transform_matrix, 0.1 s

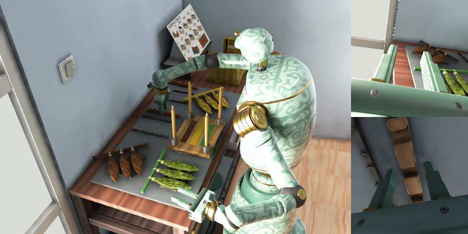R 628 -119 42, 0 1 -100, 0 -100 -1, 42. L 271 541 207, 99 -15 0, -15 -99 0, 36. Base. Camera -56 1263 1156, 32 -73 -60, -93 -37 -5
right matrix: 1.000 -0.001 0.001 0.628 -0.001 -1.000 0.006 -0.119 0.000 -0.006 -1.000 0.042; gripper: 0.042
left matrix: -0.001 -0.152 0.988 0.271 -0.003 -0.988 -0.152 0.541 1.000 -0.003 0.000 0.207; gripper: 0.036
base: 0.000 0.000 0.000

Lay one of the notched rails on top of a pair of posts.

right matrix: 1.000 -0.001 0.003 0.627 -0.001 -1.000 0.007 -0.119 0.003 -0.007 -1.000 0.029
left matrix: -0.001 -0.152 0.988 0.271 -0.003 -0.988 -0.152 0.541 1.000 -0.003 0.001 0.207
